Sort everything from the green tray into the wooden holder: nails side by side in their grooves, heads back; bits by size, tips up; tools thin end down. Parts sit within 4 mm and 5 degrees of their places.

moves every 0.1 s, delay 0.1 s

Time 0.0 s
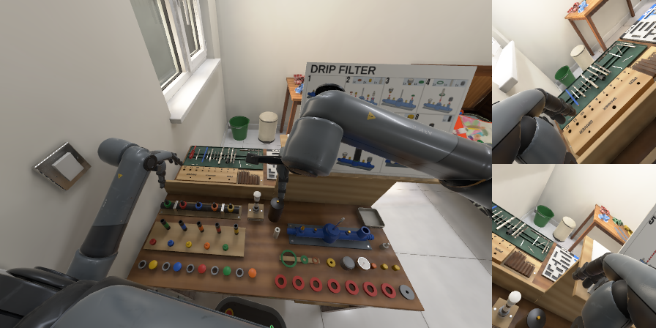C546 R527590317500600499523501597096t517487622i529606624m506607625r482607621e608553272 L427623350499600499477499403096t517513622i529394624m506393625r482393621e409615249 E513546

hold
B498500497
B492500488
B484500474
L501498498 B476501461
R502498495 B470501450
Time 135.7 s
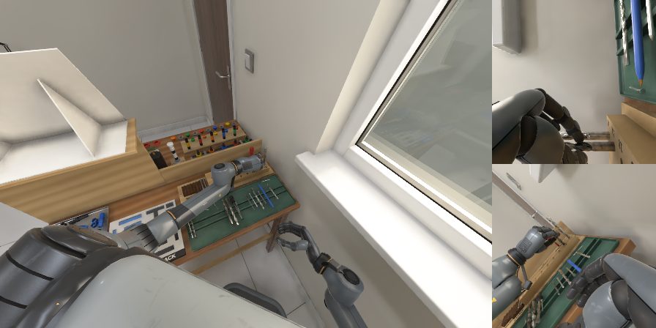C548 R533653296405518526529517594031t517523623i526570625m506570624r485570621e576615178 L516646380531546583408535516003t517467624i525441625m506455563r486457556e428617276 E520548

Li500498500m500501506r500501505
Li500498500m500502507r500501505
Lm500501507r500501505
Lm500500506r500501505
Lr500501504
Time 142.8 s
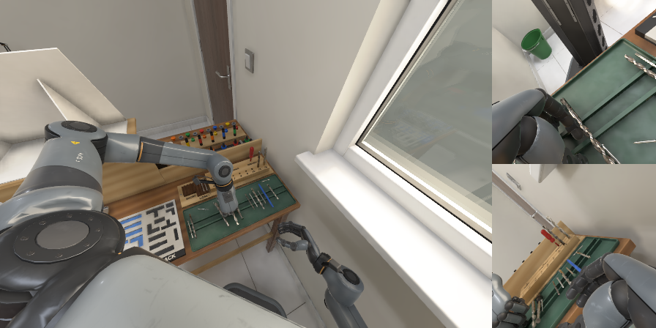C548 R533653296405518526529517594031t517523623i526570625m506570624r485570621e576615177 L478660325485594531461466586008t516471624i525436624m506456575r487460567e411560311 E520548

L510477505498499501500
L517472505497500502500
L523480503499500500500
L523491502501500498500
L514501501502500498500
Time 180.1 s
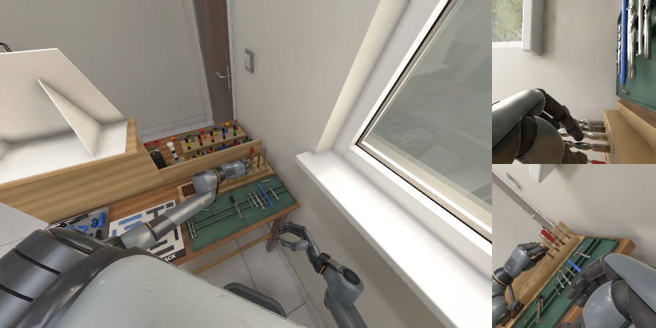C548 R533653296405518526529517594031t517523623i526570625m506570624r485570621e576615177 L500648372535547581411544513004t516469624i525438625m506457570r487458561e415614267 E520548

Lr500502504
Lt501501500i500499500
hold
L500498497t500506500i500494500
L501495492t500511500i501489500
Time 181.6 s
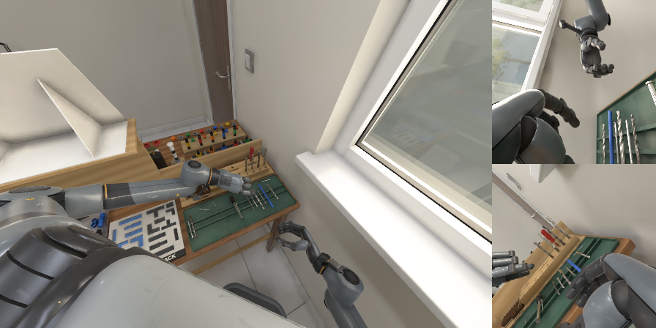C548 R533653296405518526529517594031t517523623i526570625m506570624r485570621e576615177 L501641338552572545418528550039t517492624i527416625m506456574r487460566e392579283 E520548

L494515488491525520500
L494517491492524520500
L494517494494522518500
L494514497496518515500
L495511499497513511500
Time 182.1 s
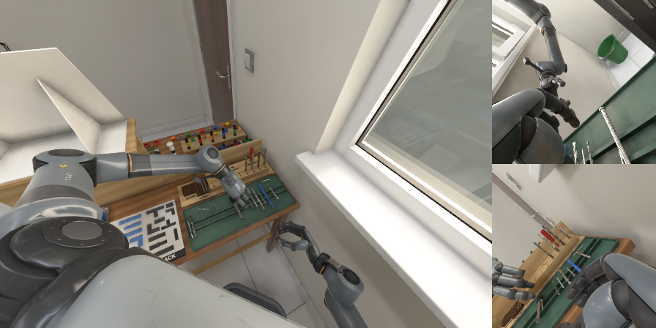C548 R533653296405518526529517594031t517523623i526570625m506570624r485570621e576615177 L496650329534594511442511581039t517492624i527416625m506456574r487460566e403571302 E520548

L496508501498508507500
L497504501499504504500
hold
L500500500
hold
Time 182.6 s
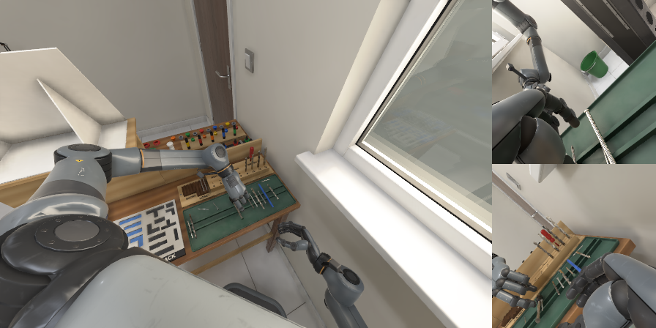C548 R533653296405518526529517594031t517523623i526570625m506570624r485570621e576615177 L494653329526596505450509586039t517492624i527416625m506456574r487460566e409572307 E520548

hold
L501506500
L501512500500501499500
L501515500
L500514500
L500511499
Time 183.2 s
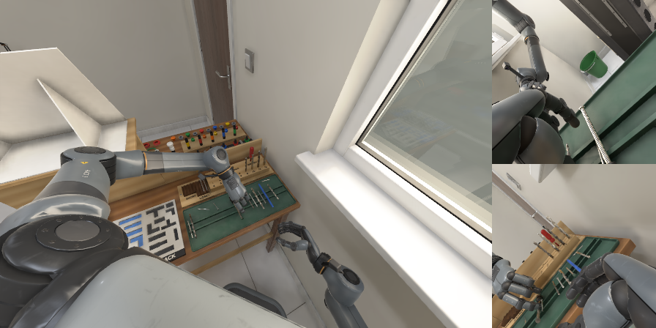C548 R533653296405518526529517594031t517523623i526570625m506570624r485570621e576615177 L495657329527596505451509587039t517492624i527416625m506456574r487460566e410575307 E520548

L500506499
L498502499
L497501499
L496500498
L495500497
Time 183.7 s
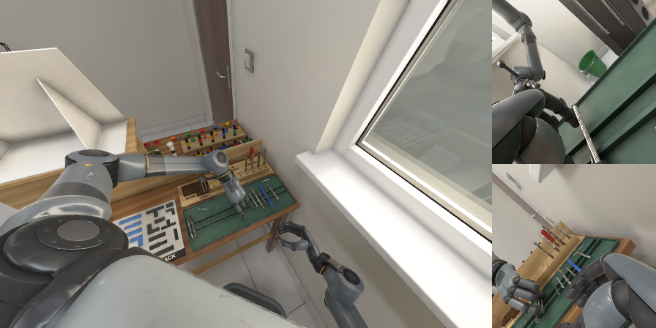C548 R533653296405518526529517594031t517523623i526570625m506570624r485570621e576615177 L494661329527596505451509587039t517492624i527416625m506456574r487460566e411576306 E520548

L494500497
L494500497
L494500497
L494500497
L495500497
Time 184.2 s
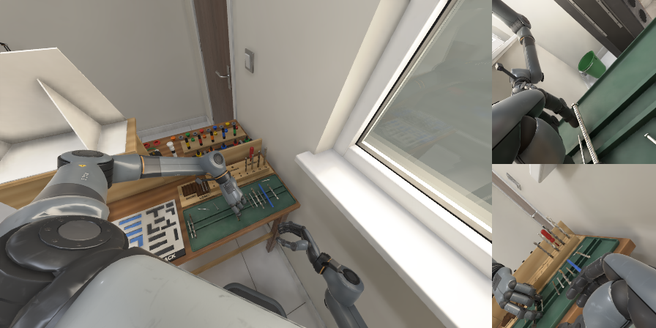C548 R533653296405518526529517594031t517523623i526570625m506570624r485570621e576615177 L491661327527596505451509587039t517492624i527416625m506456574r487460566e408575305 E520548

L496500498
L497500499
L498500499
hold
hold
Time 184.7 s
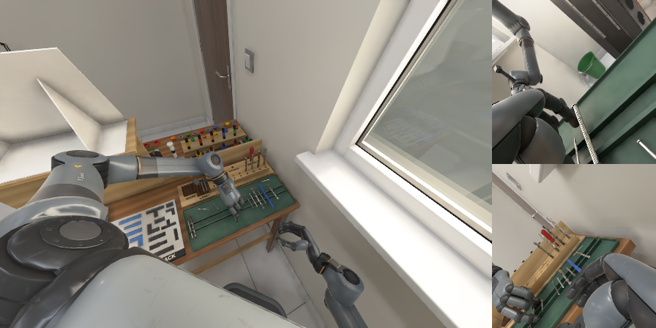C548 R533653296405518526529517594031t517523623i526570625m506570624r485570621e576615177 L489661326527596505451509587039t517492624i527416625m506456574r487460566e407574304 E520548

hold
L502495497t500493500i499506500
L504488494500499500500t500487500i499512500
L506478489499497500500t500487500i499512500
L507471485497493500500t500490500i499512500
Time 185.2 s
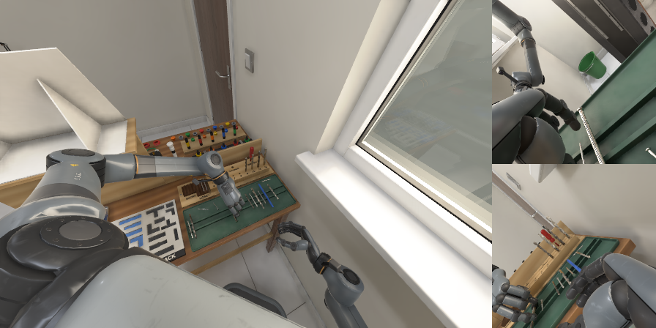C548 R533653296405518526529517594031t517523623i526570625m506570624r485570621e576615177 L490657324526596505450509586027t517484624i526424625m506456574r487460566e406573303 E520548

L507468486493485500500t500492500i499512500
L505470489488477501500t500492500i499511500
L501476493484474500500t500491500i499505500
L498483498483474500500t501499499i500503499
L497489501481474500500t501494498i500508498m500500499r500500499
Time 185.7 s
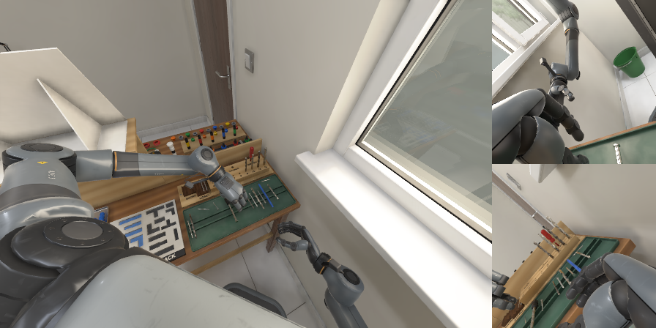C548 R533653296405517526529517594031t517523623i526570625m506570624r485570621e576615178 L493643319525597497426521564008t517472624i525439625m506456574r487460566e398565299 E520548

L496493503480475500500t500497500i500501500m500500501r500500501
L494498505480476501500t500496500i500502500m500500499r500499500
L493500506479476502500t500493498i499505498m500500497r500500498
L493503507479475502500t500501500i500498500m500500501r500499500
L492507507480475503500t499501501i500497501m500500502r500500501
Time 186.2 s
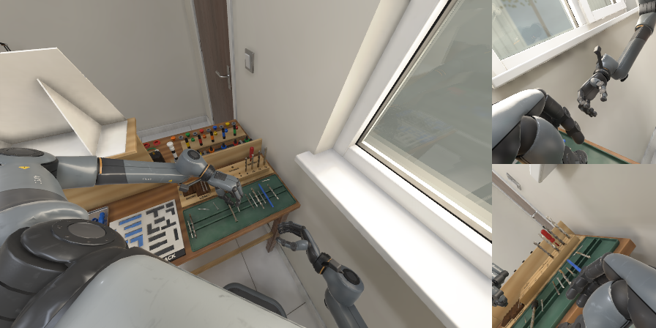C548 R533653296405518526529517594031t517523623i526570625m506570624r485570621e576615177 L490639320530591472406533506000t517465622i524445623m506456573r487460565e393562293 E520548

L491510508481475503500
L492513509482475503500t500501501
L492518509484475504500
L492521508486476503500
L493522506489480502500
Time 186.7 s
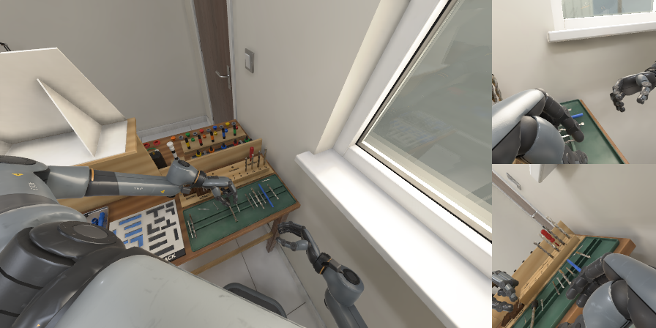C548 R533653296405518526529517594031t517523623i526570625m506570624r485570621e576615177 L485646324541581459414520452003t517467624i525440625m506456575r487460567e390563289 E520548

L495520505493484502500
L497516504496490501500
L498511501498494500500
L499505501
hold
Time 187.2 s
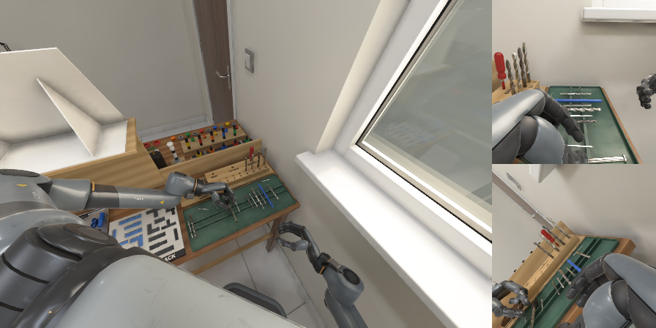C548 R533653296405518526529517594031t517523623i526570625m506570624r485570621e576615177 L483655326549577460427512433003t517467624i525440625m506456575r487460567e389569285 E520548

L500500500
hold
L500501499
L500506500
L500511500501500501500
L500514500
L500514500
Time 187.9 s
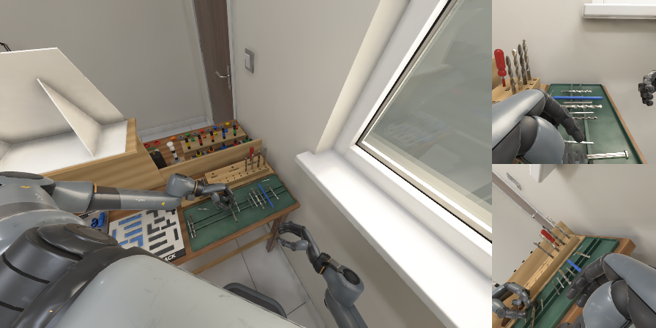C548 R533653296405518526529517594031t517523623i526570625m506570624r485570621e577615177 L483658326549578461427512433003t517467624i525440625m506456575r487460567e390571285 E520548

L500510500
L500506500
L500503500
Lt500496500i500502500
L500500500498497502500t500494500i500505500
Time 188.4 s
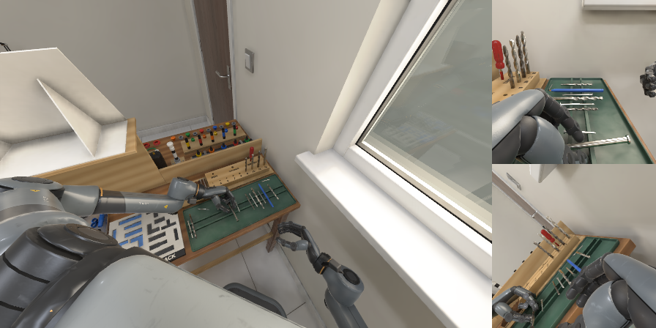C548 R533653296405518526529517594031t517523623i526570625m506570624r485570621e577615177 L483662326549578461427512433003t517467624i525440625m506456575r487460567e391574285 E520548

L500500500496493504500
L499500499495492504500t500495500i500505500
L499501499496492504500t501497499i500503499
Lt501492497i499507497m500500498r500500498
L499502499499498501500t502487495i499512495m500500497r500500497
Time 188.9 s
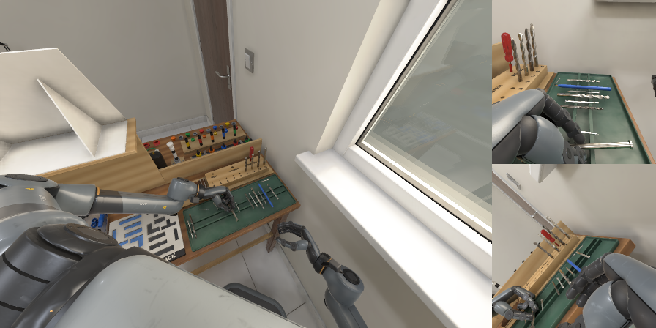C548 R533653296405517526529517594031t517523623i526570625m506570624r485570621e576615178 L483662326548579462434504425000t516463624i524443626m506456575r487459567e390572285 E520548

Lt502486495i499512495
Li499512495m500500497r500500497
Lm500500497r500500497
Li499512495m500500497r500500497
L500501500m500500497r500500497
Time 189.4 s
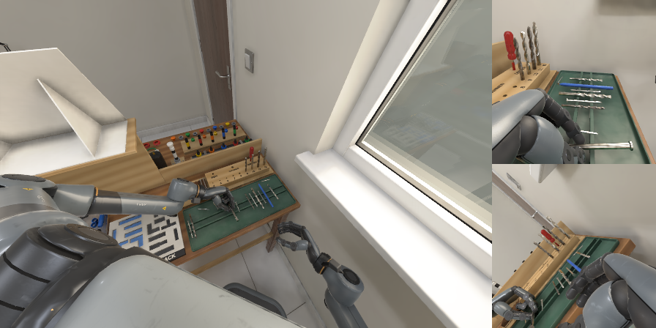C548 R533653296405517526529517594031t517523623i526570625m506570624r485570621e576615178 L483662326548579463435504424000t516462623i524445625m506456570r487459564e390572285 E520548

L501496501
L501488503501501500500m500500497r500500497
L502476507507505499500t503489496i499510496m500500497
L503467511513508499500t504493498i500506498m500500497r500499497
L502464516520511499500t504495499i500505498m500499498
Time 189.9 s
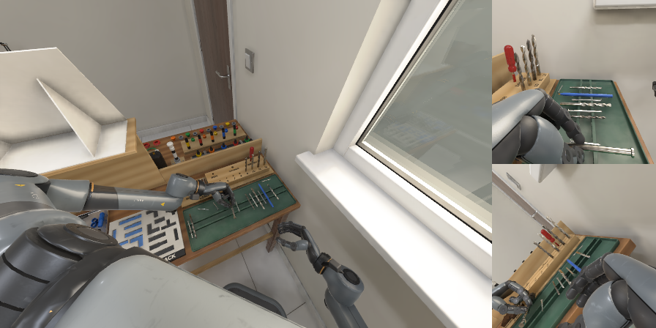C548 R533653296405518526529517594031t517523623i526570625m506570624r485570621e577615177 L484655328547582466432509428000t515462623i524445625m506456566r487459560e389568285 E520548

L500465520525512498500t504493498i500507497r500499498
L499470523528512498500t503491498i499508497
L498475525529512498500t502489497i499509497m500500499
L498480526529511499500t502488496i499511496r500500499
L498483528530509500500t503488496i499513495
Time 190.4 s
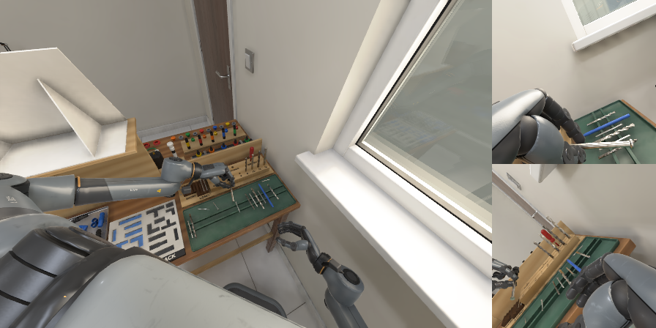C548 R533653296405518526529517594031t517523623i526570625m506570624r485570621e577615178 L484640340545589495420537454000t516462624i524444625m506455564r486458557e386565281 E520548

L498487530530509502500t503487496
L497491532530509503500
L499496535530509504500
L499501538529508505500
L500504540526509505500
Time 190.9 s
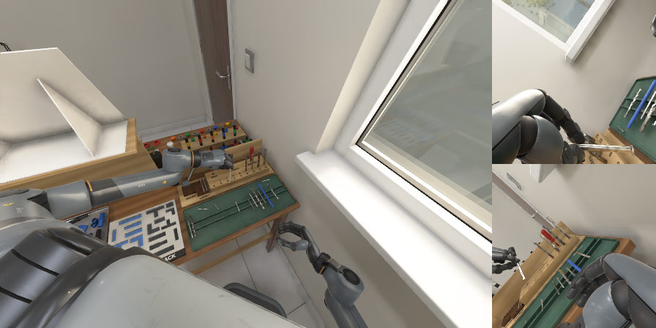C548 R533653296405518526529517594031t517523623i526570625m506570624r485570621e577615178 L483634361544580541412548499000t515461624i524444625m506455564r486458557e389576279 E520548

L501508540522508504500
L503509536514505503500
L504509529507503502500
L504505520t505488496
L503503511t505490496i499511495
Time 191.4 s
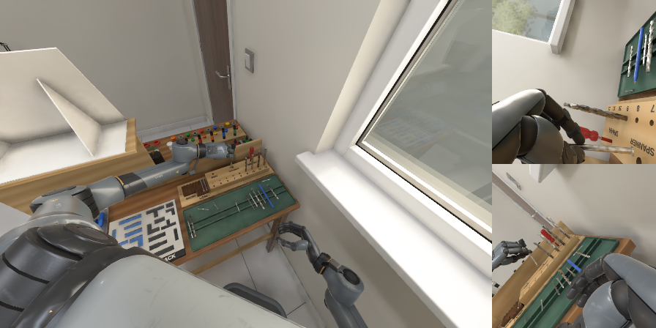C548 R533653296405518526529517594031t517523623i526570625m506570624r485570621e576615177 L484638380545568557411540522000t515461624i524444625m506455564r486458557e400587288 E520548

L501501504t505491497i499510496
Lt504495498i500506498
Lt503494498m500500501r500500501
hold
L500500500
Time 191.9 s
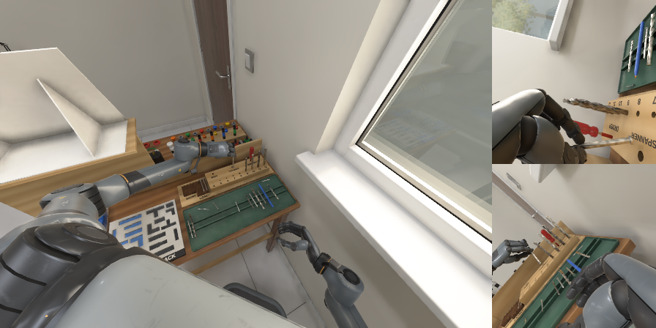C548 R533653296405518526529517594031t517523623i526570625m506570624r485570621e577615177 L484638383545569557411540522000t517463624i524444625m506455564r486458557e402588290 E520548

L500500500501500500500
L500500500502500500500
L500500499503500500500
L499500499503500500500
L499501499504501500500
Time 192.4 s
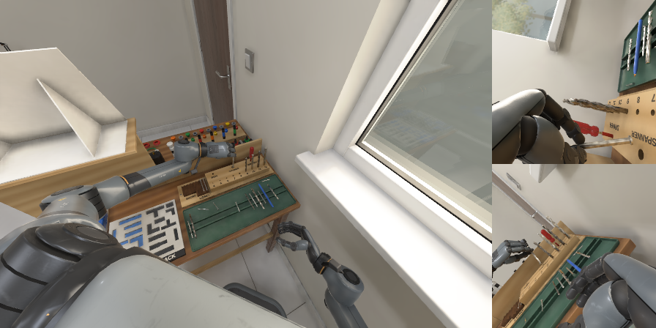C548 R533653296405518526529517594031t517523623i526570625m506570624r485570621e577615177 L484638383545567559411540523000t517463623i524444625m506455565r486458557e402589289 E520548

L499501499505501501500
L500501500505500501500
L500501499505500500500
L500501499505501500500
L500500499504501500500
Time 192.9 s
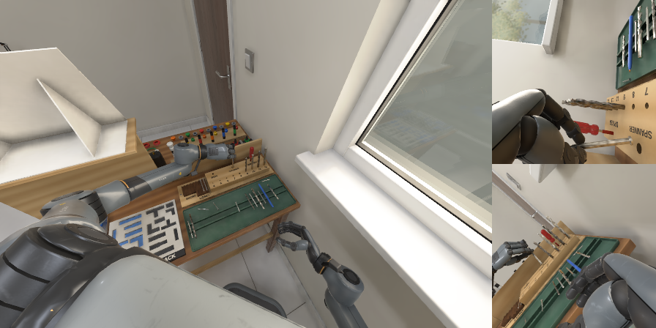C548 R533653296405518526529517594031t517523623i526570625m506570624r485570621e576615177 L484639382545561565411537527000t517463623i524444625m506455565r486458557e402591287 E520548

L500500500503500500500
hold
hold
hold
L500500499500500501500
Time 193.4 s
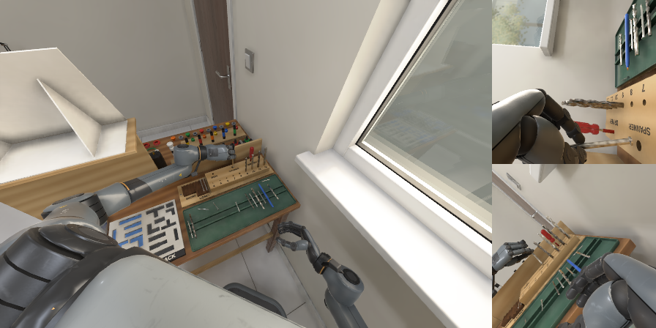C548 R533653296405518526529517594031t517523623i526570625m506570624r485570621e576615177 L484639382545559567411535529000t517463623i524444625m506455565r487458557e402593286 E520548

hold
L500500500501501501500
L500500500501501502500t501494498m500500501r500500501
L500500500500501503500
L500501499500501502500
